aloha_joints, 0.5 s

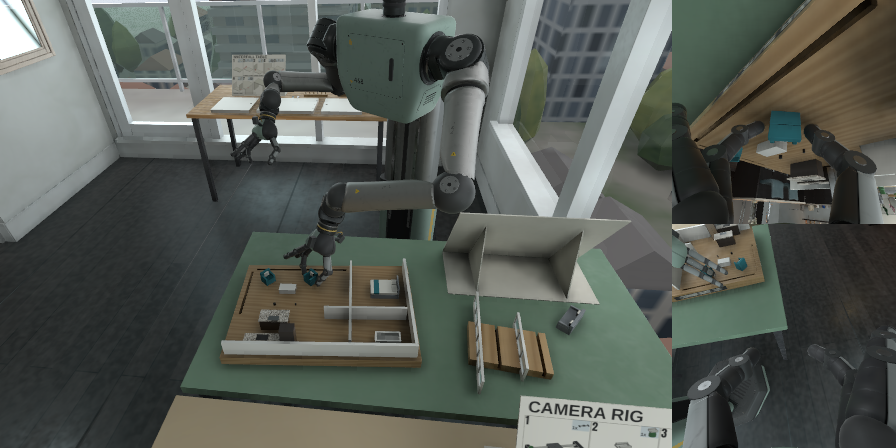R joints -50 23 55 135 -72 -5 132, 301 -380 220, 62 35 -70, 49 -87 0, 56, tips 0 -37 145, 23 98 133, 0 36 147, -23 100 132. L joints 48 28 -86 99 -52 -59 40, 488 54 52, 43 -5 -90, 10 100 -1, 46, tips 0 33 145, 23 -102 129, 0 -31 147, -23 -103 129. Torso joints 931. Base. Camera 1057 698 868, -59 -55 -59, -67 74 -3
[0.837, 0.487, -1.501, 1.731, -0.911, -1.026, 0.704, 0.36, 0.000, 0.033, 0.145, 0.023, -0.102, 0.129, 0.000, -0.031, 0.147, -0.023, -0.103, 0.129, -0.870, 0.405, 0.955, 2.352, -1.249, -0.090, 2.312, 0.44, 0.000, -0.037, 0.145, 0.023, 0.098, 0.133, 0.000, 0.036, 0.147, -0.023, 0.100, 0.132, 0.931, 0.000, 0.000, 0.000]

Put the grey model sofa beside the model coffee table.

[0.833, 0.485, -1.437, 1.770, -1.038, -1.043, 0.780, 0.36, 0.000, 0.033, 0.145, 0.023, -0.102, 0.130, 0.000, -0.031, 0.147, -0.023, -0.103, 0.129, -0.870, 0.405, 0.955, 2.352, -1.249, -0.090, 2.312, 0.44, 0.000, -0.038, 0.145, 0.023, 0.102, 0.129, 0.000, 0.037, 0.146, -0.023, 0.104, 0.127, 0.931, 0.000, 0.000, 0.000]
